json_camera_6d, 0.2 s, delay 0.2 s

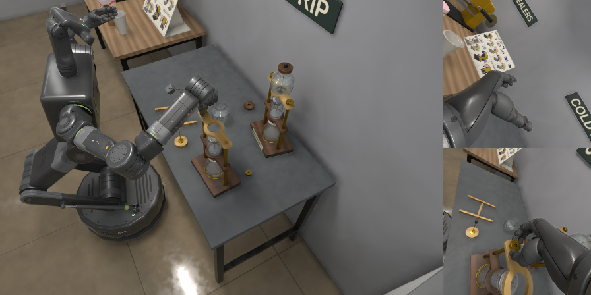R -70 -142 1128, -1 61 79, 11 -79 61, 21, tips 15 30 124, 24 66 125, 6 66 125, -10 40 63, -21 39 57. L -554 -665 1477, 99 -1 -13, -8 75 -66, 96, tips 15 12 123, 21 -106 124, 4 -106 125, -13 -107 122, -28 -104 102. Base. Camera 1138, 0 -61 -79
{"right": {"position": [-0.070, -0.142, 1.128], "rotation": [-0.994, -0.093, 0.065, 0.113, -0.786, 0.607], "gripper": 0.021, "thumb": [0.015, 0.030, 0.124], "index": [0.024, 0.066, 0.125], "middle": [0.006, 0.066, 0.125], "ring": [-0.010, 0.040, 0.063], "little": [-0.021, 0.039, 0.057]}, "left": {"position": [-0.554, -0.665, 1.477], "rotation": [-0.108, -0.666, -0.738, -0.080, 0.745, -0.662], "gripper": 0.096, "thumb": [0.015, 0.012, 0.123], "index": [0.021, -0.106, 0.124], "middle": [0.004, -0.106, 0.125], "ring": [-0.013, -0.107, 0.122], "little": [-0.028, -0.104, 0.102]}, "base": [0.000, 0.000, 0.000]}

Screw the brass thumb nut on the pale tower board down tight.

{"right": {"position": [-0.071, -0.143, 1.127], "rotation": [-0.595, -0.641, 0.485, 0.804, -0.473, 0.361], "gripper": 0.006, "thumb": [0.016, 0.040, 0.121], "index": [0.023, 0.058, 0.123], "middle": [0.006, 0.060, 0.123], "ring": [-0.010, 0.040, 0.059], "little": [-0.021, 0.039, 0.054]}, "left": {"position": [-0.555, -0.665, 1.477], "rotation": [-0.110, -0.666, -0.738, -0.080, 0.746, -0.661], "gripper": 0.096, "thumb": [0.015, 0.012, 0.123], "index": [0.021, -0.106, 0.124], "middle": [0.004, -0.106, 0.125], "ring": [-0.013, -0.107, 0.122], "little": [-0.028, -0.104, 0.102]}, "base": [0.000, 0.000, 0.000]}
